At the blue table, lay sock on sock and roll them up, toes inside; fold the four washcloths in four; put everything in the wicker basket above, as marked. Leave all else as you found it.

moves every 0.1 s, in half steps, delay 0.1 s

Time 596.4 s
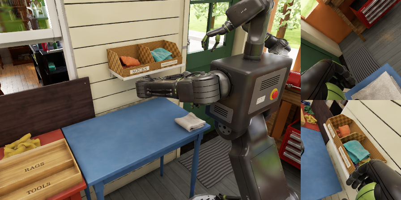C527 R589574568479598504404479521028t515525624i521568625m504568625r488568621l473570609e683572545 L569658531486599499417488445030t515476624i521431625m504430625r487430622l472428609e494598474

L506526498499502503500
L503518498
L502510499
hold
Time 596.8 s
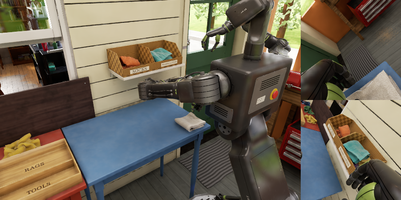C527 R588574568479598504404479521028t515525624i521568625m504568625r488568621l473570609e683572545 L570662531485599499417487446030t515476624i521431625m504430625r487430622l472428609e496600475

hold
hold
L501504494498500501500
L501510494
L503518493498500501500
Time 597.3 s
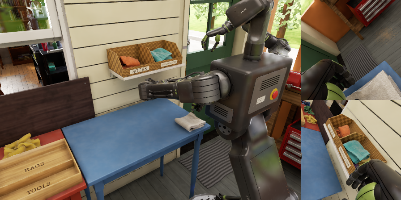C527 R588574568479598504404479521028t515525624i521568625m504568625r488568621l473570609e683572545 L570663531485599498417486446030t515476624i521431625m504430625r487430622l472428609e496600475

L505524492498500501500
L505526492497500502500
L501526494
L500528496e508510502
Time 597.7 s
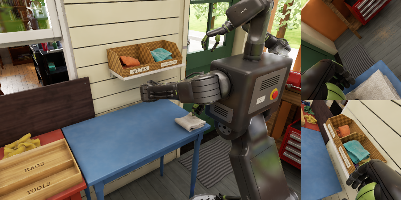C527 R588574568479598504404479521028t515525624i521568625m504568625r488568621l473570609e683572545 L571669530483599496417484446030t515476624i521431625m504430625r487430622l472428609e498603476

L501526494e508508502
L501520497
L499512498
L498506497
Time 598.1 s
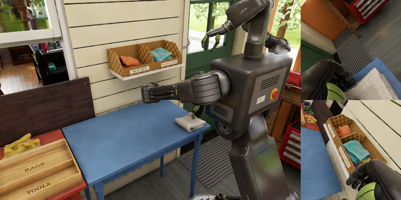C527 R588574568479598504404479521028t515525624i521568625m504568625r488568621l473570609e683572545 L571674530484599496417484446030t515476624i521431625m504430625r487430622l472428609e499605475

hold
hold
L501498497
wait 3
L500498500
hold
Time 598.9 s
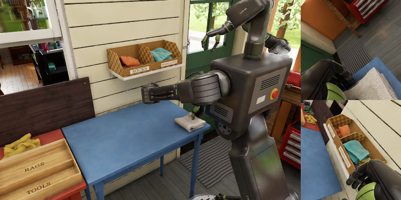C527 R588574568479598504404479521028t515525624i521568625m504568625r488568621l473570609e683572545 L571675530484599496417484446030t515476624i521431625m504430625r487430622l472428609e500606475

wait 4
L500500496
L500502496
hold
L499500498
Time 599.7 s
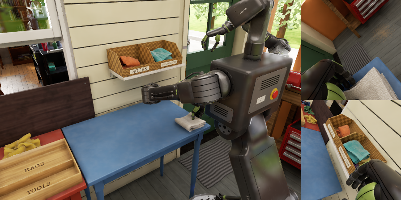C527 R588574568479598504404479521028t515525624i521568625m504568625r488568621l473570609e683572545 L571675530484599496417484446031t515476624i521431625m504430625r487430622l472428609e500606475

L499502498
hold
Lt500501500
hold
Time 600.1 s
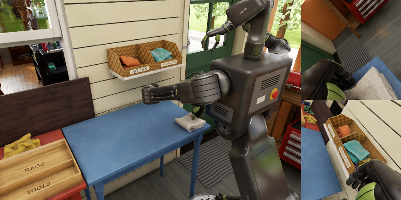C527 R588574568479598504404479521028t515525624i521568625m504568625r488568621l473570609e683572545 L571676530484599496417484446031t515476625i521431625m504430625r487430622l472428609e500606475

Lt500501501
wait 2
L501500497
hold
L498502497t501501500
L498502497
hold
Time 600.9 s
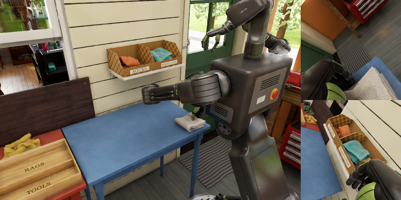C527 R588574568479598504404479521028t515525624i521568625m504568625r488568621l473570609e683572545 L571676530484599496417484446031t515476625i521431625m504430625r487430622l472428609e500606475

L501500497
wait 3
L498500497t500501499
L498502497
hold
Lt501502500r500501500l500501500
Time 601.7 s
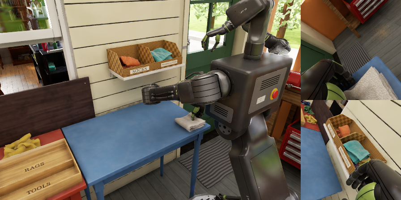C527 R588574568479598504404479521028t515525624i521568625m504568625r488568621l473570609e683572545 L571677530483599496417484447031t515476624i521431625m504430625r487430622l472428609e500607475

L501500497t501497500i500502500m500501500r500505500l500506500
L501502497t501492499i500504499
Lt501489498i500506498m500503499
Lt501491498i500504499r500502500
